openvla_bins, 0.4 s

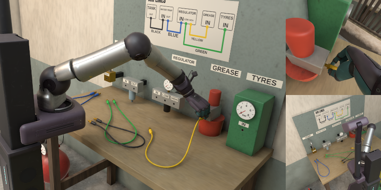R 286 103 1352, 19 79 59, 73 29 -62, 2, tips 15 34 124, 16 59 125, 6 45 63, -10 43 56, -22 42 51. Base. Camera 684, 6 -93 -36

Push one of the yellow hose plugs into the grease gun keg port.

132 126 134 128 128 128 0 129 128 127 128 128 128 128 128 128 128 128 128 128 128 128 128 128 128
